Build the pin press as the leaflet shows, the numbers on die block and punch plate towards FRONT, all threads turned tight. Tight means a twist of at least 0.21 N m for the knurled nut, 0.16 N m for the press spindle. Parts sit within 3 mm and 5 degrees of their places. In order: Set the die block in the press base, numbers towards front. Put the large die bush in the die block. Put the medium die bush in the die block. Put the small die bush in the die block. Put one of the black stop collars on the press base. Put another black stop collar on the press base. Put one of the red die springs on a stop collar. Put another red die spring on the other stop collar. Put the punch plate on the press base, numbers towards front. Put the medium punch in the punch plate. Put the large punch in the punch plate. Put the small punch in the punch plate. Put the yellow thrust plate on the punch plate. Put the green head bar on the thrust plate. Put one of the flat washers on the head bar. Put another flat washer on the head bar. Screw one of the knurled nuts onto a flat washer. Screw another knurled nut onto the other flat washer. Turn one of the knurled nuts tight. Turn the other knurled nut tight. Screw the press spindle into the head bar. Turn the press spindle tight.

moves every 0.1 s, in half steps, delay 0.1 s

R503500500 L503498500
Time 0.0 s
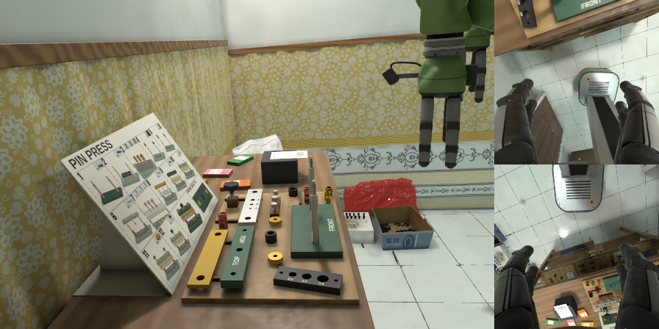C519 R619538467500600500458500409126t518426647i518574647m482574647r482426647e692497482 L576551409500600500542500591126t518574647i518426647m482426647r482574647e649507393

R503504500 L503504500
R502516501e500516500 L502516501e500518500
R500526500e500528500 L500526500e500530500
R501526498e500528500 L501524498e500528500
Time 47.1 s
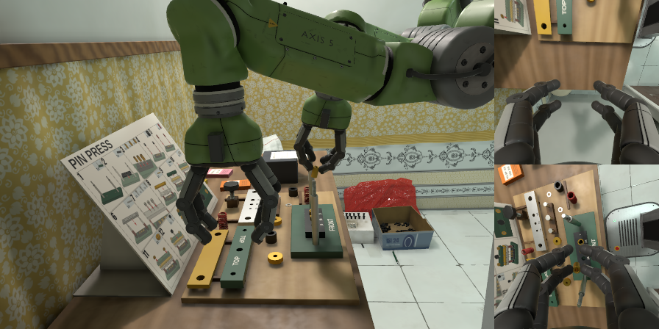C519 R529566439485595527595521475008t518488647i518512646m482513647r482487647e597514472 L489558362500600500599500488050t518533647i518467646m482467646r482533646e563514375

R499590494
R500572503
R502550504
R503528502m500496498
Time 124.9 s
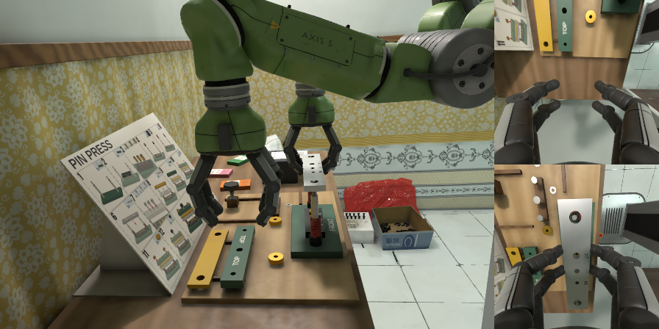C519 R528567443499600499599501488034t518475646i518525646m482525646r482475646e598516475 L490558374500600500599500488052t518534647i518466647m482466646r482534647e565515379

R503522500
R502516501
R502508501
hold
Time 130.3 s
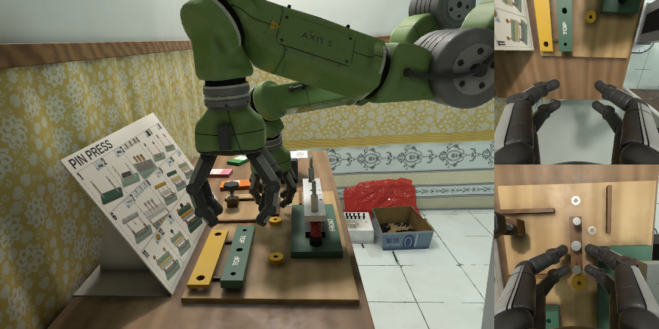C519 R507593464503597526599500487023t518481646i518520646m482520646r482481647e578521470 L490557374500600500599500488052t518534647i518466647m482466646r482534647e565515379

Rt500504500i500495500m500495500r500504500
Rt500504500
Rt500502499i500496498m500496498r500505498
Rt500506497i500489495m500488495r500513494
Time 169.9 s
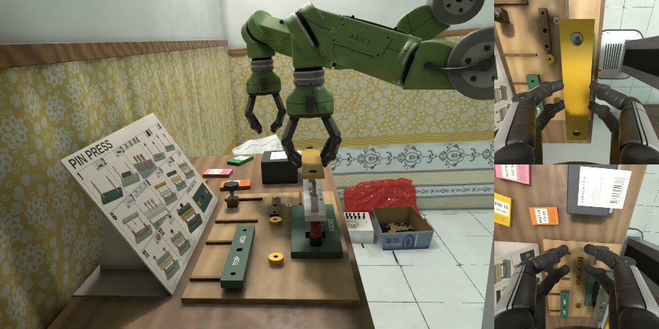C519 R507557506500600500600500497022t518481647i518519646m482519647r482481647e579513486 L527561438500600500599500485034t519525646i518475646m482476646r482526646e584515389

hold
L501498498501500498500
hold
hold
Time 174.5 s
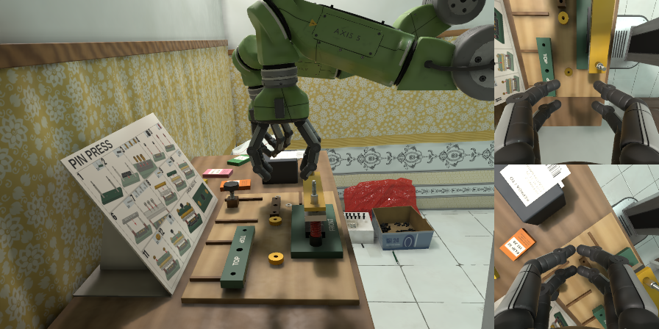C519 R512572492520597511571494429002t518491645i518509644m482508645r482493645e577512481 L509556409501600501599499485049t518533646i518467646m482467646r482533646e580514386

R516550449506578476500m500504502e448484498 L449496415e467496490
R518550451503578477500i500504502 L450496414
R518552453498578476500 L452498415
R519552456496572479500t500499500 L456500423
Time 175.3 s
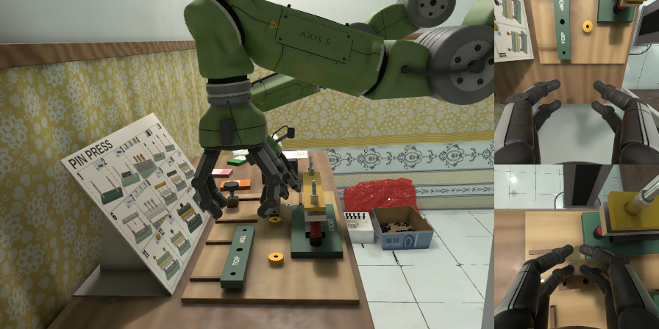C519 R518592473547586479480486403008t518488647i518512646m482512647r482488646e560507482 L491557379501600501599499485049t518533646i518467646m482467646r482533646e566514380

hold
R502500501500500500500
R502500501
hold
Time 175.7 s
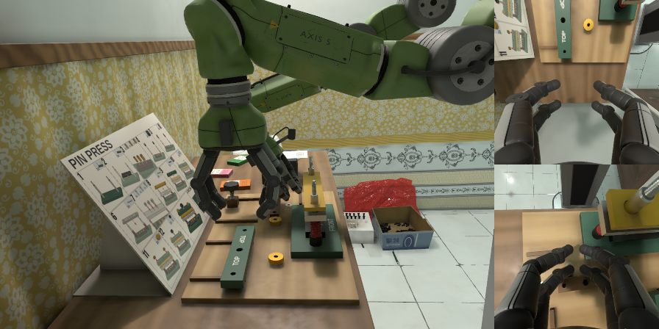C519 R519593473547586478480486403008t518488647i518512646m482512647r482488646e560508482 L491557379500600500599500485049t518533646i518467646m482467646r482533646e566514380

hold
hold
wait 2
L503500502
hold
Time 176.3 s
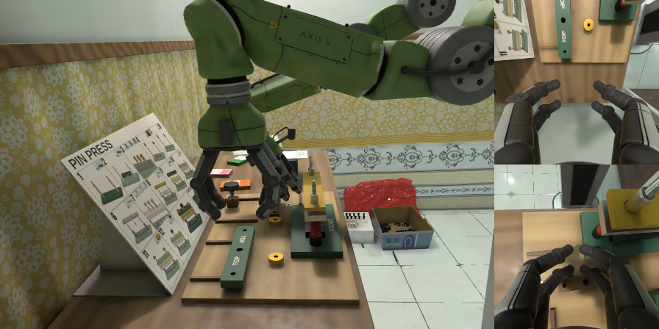C519 R519593473546586478480486403008t518488647i518512646m482512647r482488646e560508482 L491557379500600500599500485049t518533646i518467646m482467646r482533646e566514380

hold
hold
R503512500
R506524499 L503498500
R504524501
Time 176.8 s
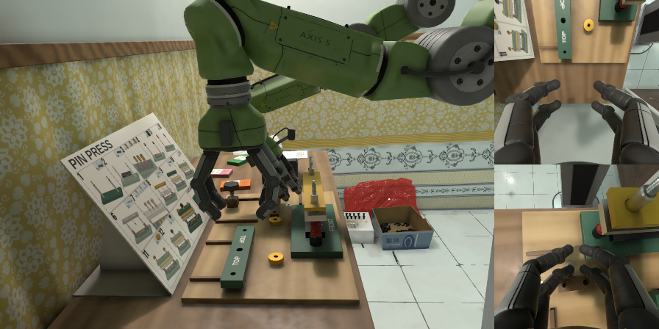C519 R518594473546586478480486403008t518488647i518512646m482512647r482488646e560508482 L491558379500600500599500485049t518533646i518467646m482467646r482533646e566514380

R502516501
hold
Rr500499501
R507500508
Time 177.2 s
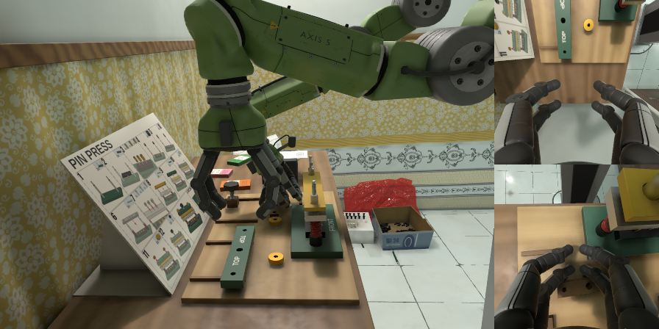C519 R519597473547586478480486403008t518488647i518512646m482512647r482489646e559509482 L491558379500600500599500485049t518533646i518467646m482467646r482533646e566514380

R511500516r500498501
R511500521
R510500523r500495502
R511500521
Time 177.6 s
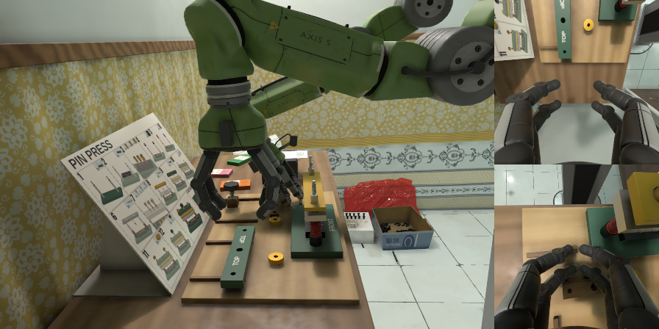C519 R520597476546586478480486403008t518488647i518512646m482512647r482491645e560510483 L491558379500600500599500485049t518533646i518467646m482467646r482533646e566514380

R511500521r500493503
R511500521
R511500521r500492503
R513500523r500492503
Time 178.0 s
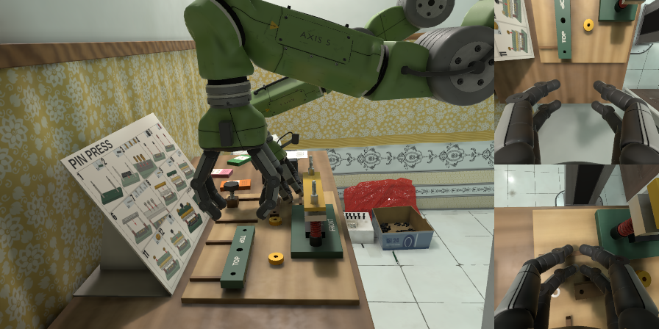C519 R521597480546586478480486403008t518488647i518512646m482512647r482491645e562510485 L491558379500600500599500485049t518533646i518467646m482467646r482533646e566514380

R513500523r500491503
R511502521r500491503
R511502519r500491503
R510502513r500490503
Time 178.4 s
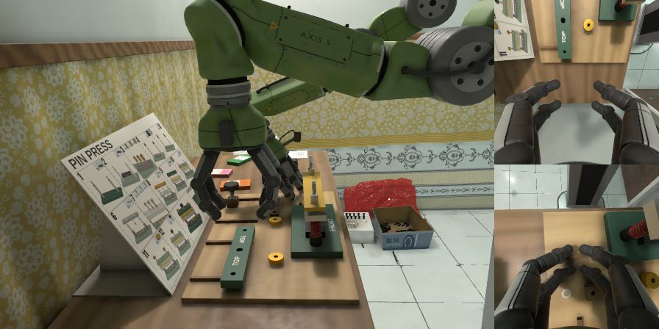C519 R523597484546586478480486403008t518488647i518512646m482512647r482490646e563511486 L491558379500600500599500485049t518533646i518467646m482467646r482533646e566514380

Rr500489504
hold
Rr500489504
Rr500488504
hold
R503500502r500488504 L500500503t500501500i500499500m500499500
R503490502r500487504 L499510514
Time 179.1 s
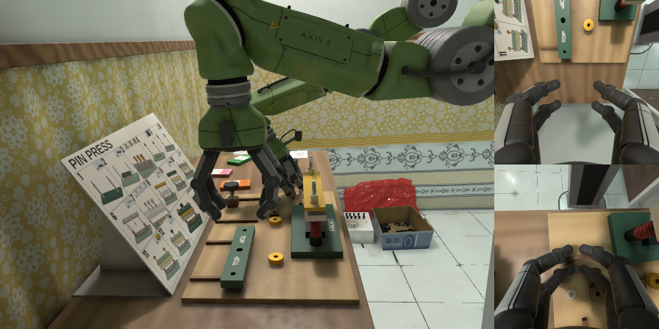C519 R524597486546586478480486403008t518488647i518512646m482512647r482490646e564511487 L491558379500600500599500485049t518533646i518467646m482467646r482533646e566514380

R502476504502500501500 L498522529
R495454509502502507500r500495501 L496538548t500501500
R487434517506502512500r500506498 L495550562
R478422528511502521500r500509497 L496558570
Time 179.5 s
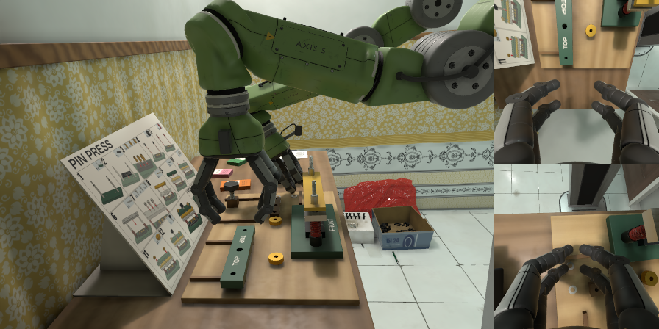C519 R523592487544587479480487403008t518488647i518512646m482512647r482478650e567509486 L490563385501600500599499485051t518533646i518467646m482466646r482533646e565516382

R471414538514504528500r500509497e538486497 L495560572500498503500
R467412543515504529500e534492498 L493562571e499510512
R464414543517502531500 L492562572502498501500
R463418542517502531500r500501500 L492560569
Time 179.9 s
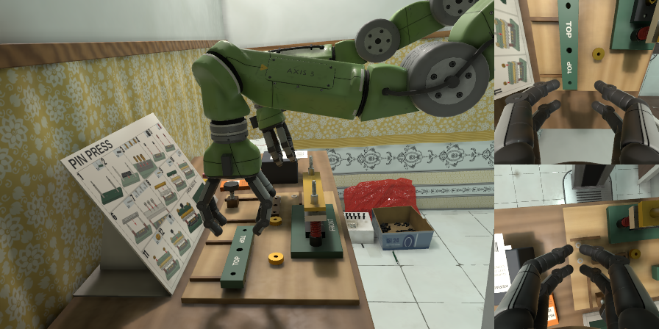C519 R517575495525596487480492402008t518488647i518512646m482512647r482487646e576506486 L488576400500600500599500486051t519534646i518467646m482466646r482533646e564518386

R465424542515502529500 L494558564
R473442535513500525500 L496548548
R482466524509500517500 L498532529
R491484511505500509500 L501516511
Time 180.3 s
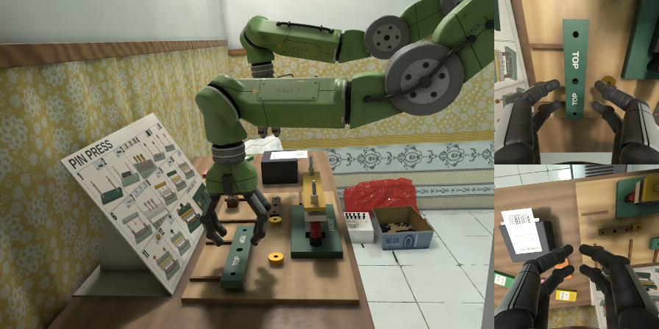C519 R508559504504600498480498402008t518488647i518512646m482512647r482488646e580505485 L486589414501600500599499487051t518534646i518467646m482466646r482533646e560519391

hold
hold
Re497498500 Le500508500
hold
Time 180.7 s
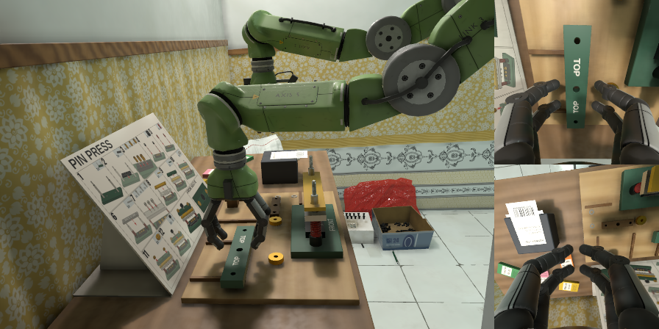C519 R507557505500600500480500402008t518488647i518512646m482512647r482488646e581506485 L486591415500600500599500487051t518534646i518467646m482466646r482533646e559519392

hold
hold
Rt500491503i500509503m500509503r500491503
Rt500472506i500529506m500529506r500471506
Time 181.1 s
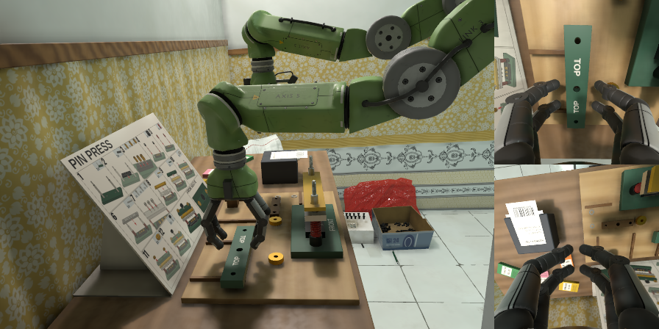C519 R507557505500600500480500402008t518488647i518512646m482512647r482488647e581505485 L486591415500600500599500487051t518534646i518467646m482466646r482533646e560520392

Rt500451503i500548503m500549503r500452503
Rt500452497i500552497m500552497r500448497
Rt500466494i500537494m500537494r500463494
Rt500483496
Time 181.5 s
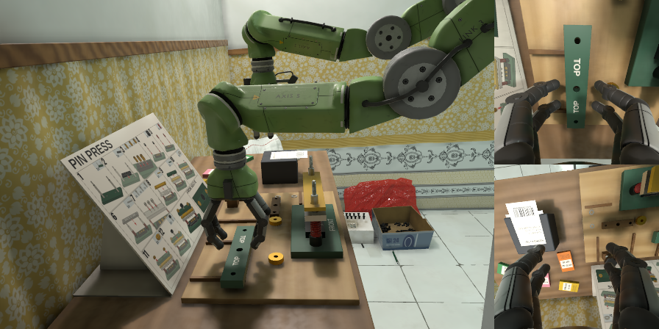C519 R507557505500600500480500402109t518437650i518562650m482562650r482438650e581505485 L486591415500600500599500487051t518534646i518467646m482466646r482533646e560520392

hold
hold
hold
Rt500504500i500497500m500498500r500503500 L503514500500498500500
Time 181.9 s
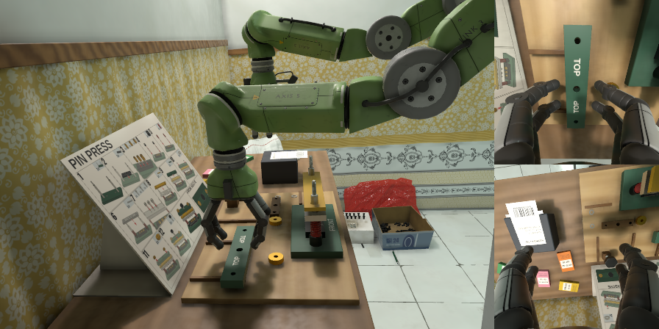C519 R507557505500600500480500402126t518426647i518573646m482573647r482427647e581505485 L486591415500600500599500487051t518534646i518467646m482466646r482533646e560520392

Rt500510500i500491500m500492500r500508500 L503528500
Rt500511499i500488500m500488500r500512500 L501530498
Rt500510499i500488500m500489500r500511500 L501526498
Rt500507500i500489500m500490500r500511500 L501514498
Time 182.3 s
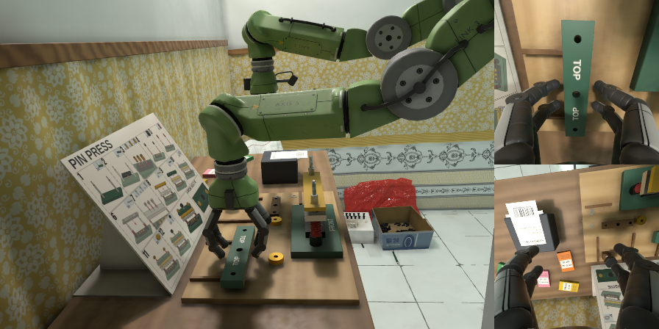C519 R507557505500600500480500402110t518436647i518563647m482564647r482437647e581505485 L486596415500600500599500488051t518534646i518467646m482466646r482533646e559520392

Rt500506500i500488500m500489500r500511500 L503504500
R503498500t500505500i500488500m500489500r500511500
Rt500506500i500488499m500490500r500511500 Lt500498500i500502500m500503500r500498500
Rt500507500i500488494m500489497r500511496 Lt500492500i500508500m500508500r500493500
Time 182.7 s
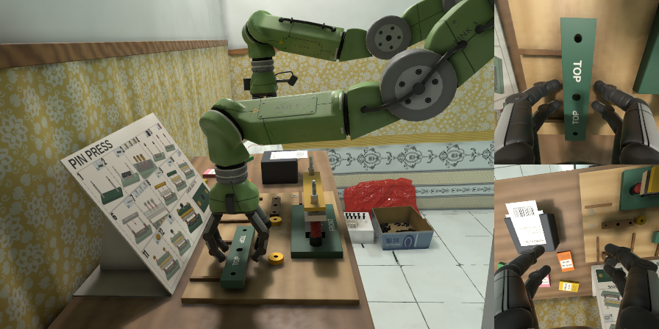C519 R507557506500600500480500402089t518444647i518549647m482551647r482450647e581505485 L486598415500600500599500488051t518534646i518467646m482466646r482533646e559521392

Rt500508500i500488488m500489493r500511491 Lt500497500i500501500m500501500r500499500
Rt500509500i500488486m500488488r500512486 Lt500492499i500512498m500512498r500489498
Rt500509495i500490489m500488486r500511487 Lt500499500i500501500m500502500r500499500
Rt500509492i500490495m500489490r500511492 Lt500496501i500504501m500504501r500497501
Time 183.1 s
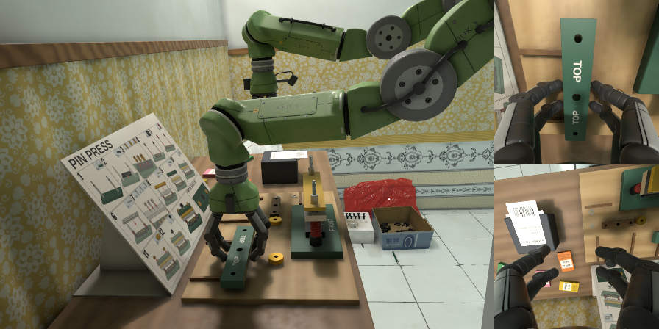C519 R507557506500600500480500402062t518454647i518533634m482536638r482465636e581505485 L486598415500600500599500488038t518527646i518473646m482473646r482527645e559521392

Rt500509489i500490498m500490495r500511497 Lt500496499i500506499m500507498r500494499
Rt500512488i500495500m500491499r500506499 Lt500484495i500523492m500523492r500477493
Rt500510492i500495500m500495500r500505500 Lt500475489i500536483m500536483r500465484
Rt500508495i500496500m500495500r500504500 Lt500475489i500537482m500537482r500464483
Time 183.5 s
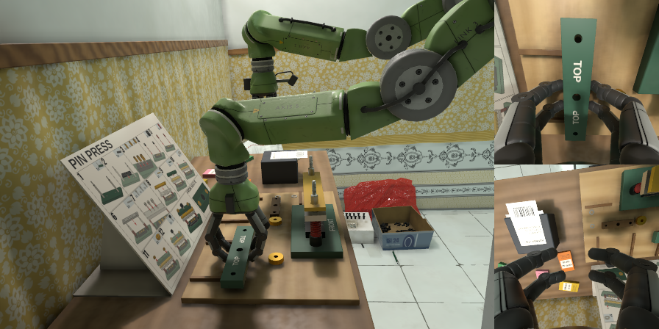C519 R507557506500600500480500402039t518468633i518523631m482524631r482476631e581505485 L486598415500600500599500488035t519525646i518475646m482475646r482525646e559521392

Rt500506499i500497500r500504500 Lt500476490i500536484m500536483r500466484
Rt500505500 Li500535484m500535484r500466485
Rt500506500
Rt500504498i500496498m500497498r500503498 Lr500467485
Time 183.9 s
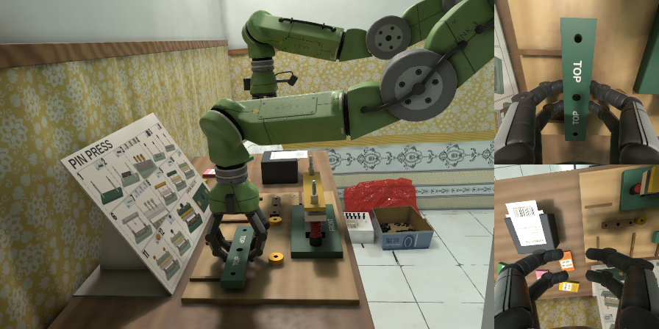C519 R507557506500600500480500402028t518476631i518520631m482520631r482480631e581505485 L486598415500600500599500488033t519524646i518475646m482475646r482524645e559521392

Rt500502500i500499500m500499500r500501500
Rt500501499i500498499m500497499r500502499
Rt500501501i500502501m500501501r500499501
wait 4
L501496498
R502498497
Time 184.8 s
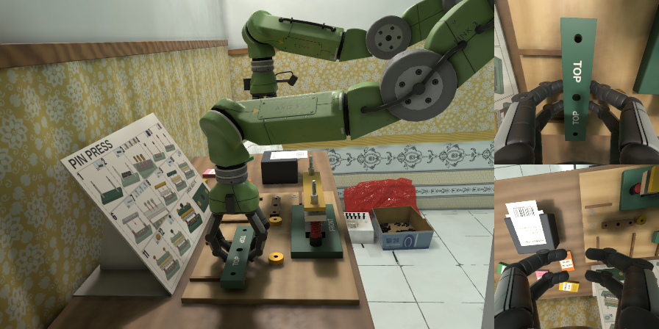C519 R507557506500600500480500402024t518480631i518520631m482520631r482480631e581505485 L486598415500600500599500488033t519524646i518475646m482475646r482524645e559521392

hold
hold
hold
L510478503
L523456510
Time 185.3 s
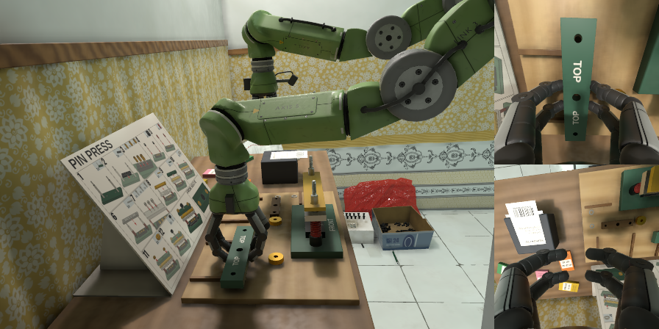C519 R507557505500600500480500402024t518480631i518520631m482520631r482480631e581505485 L486598415500600500599500488033t519524646i518475646m482475646r482525645e559521392

L540434523
L559414535
L569408541
L571412542
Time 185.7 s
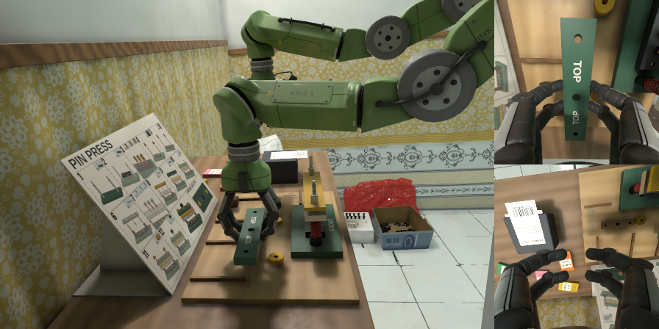C519 R507557505500600500480500402024t518480631i518520631m482520631r482480631e581505485 L495586420500600500599500488033t519524646i518475646m482475646r482525645e567521391

L572418541t500477491i500534485
L569418541
L568418540
L569420541
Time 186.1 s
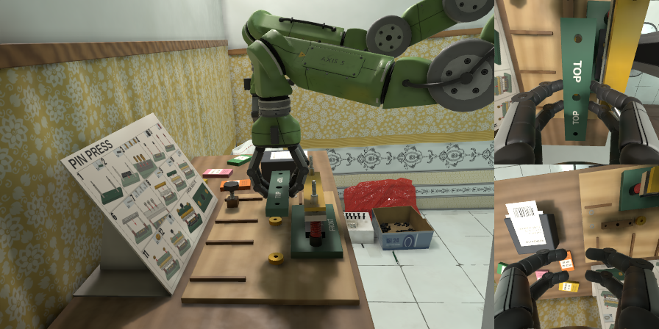C519 R507557505500600500480500402024t518480631i518520631m482520631r482480631e581505485 L510569429499600500599501488034t519524646i518475646m482475646r482525645e577518390

L568434540
L562456535
L543488523
L521514512
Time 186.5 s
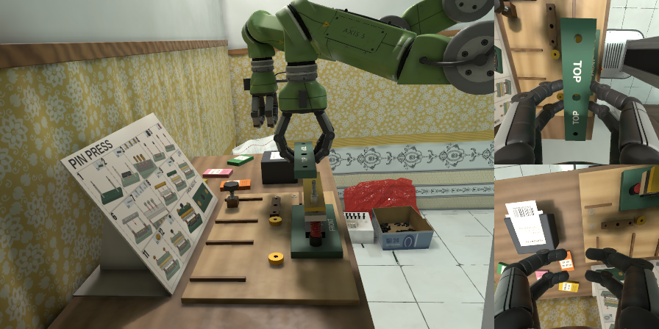C519 R507557505500600500480500402024t518480631i518520631m482520631r482480631e581505485 L524557437499600500599501488034t519524646i518475646m482475646r482525645e583513389

L509518505
L502504501
L502496501
L503494500
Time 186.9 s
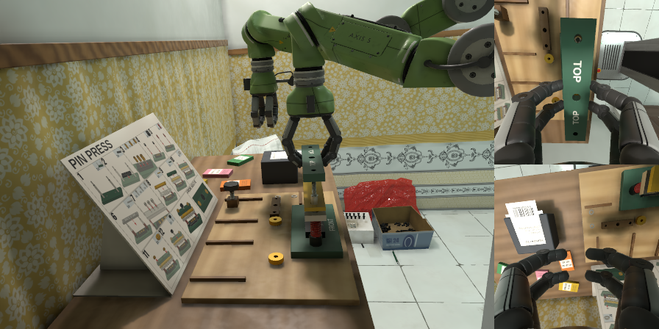C519 R507557505500600500480500402024t518480631i518520631m482520631r482480631e581505485 L527561438500600500599500488034t519524646i518475646m482475646r482525645e584514389

hold
hold
hold
hold
